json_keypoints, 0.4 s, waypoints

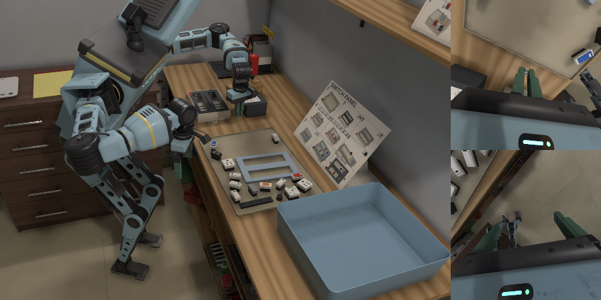R 401 -335 193, 0 0 -100, 0 -100 0, 110. L 499 173 119, 1 0 -100, -70 -71 -1, 8. Base. Camera 734 -1342 1027, -15 79 -59, 98 21 4
{"right": {"points": [401.3, -335.3, 313.1, 401.0, -269.9, 193.4, 400.8, -399.9, 192.9]}, "left": {"points": [497.8, 172.9, 238.8, 488.8, 163.2, 118.7, 508.6, 183.0, 118.9]}, "base": [0.0, 0.0, 0.000]}

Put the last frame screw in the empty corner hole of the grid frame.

{"right": {"points": [401.1, -335.0, 313.1, 400.8, -269.6, 193.3, 400.6, -399.6, 192.9]}, "left": {"points": [408.7, 276.8, 235.7, 404.2, 269.3, 115.6, 415.2, 286.0, 115.8]}}
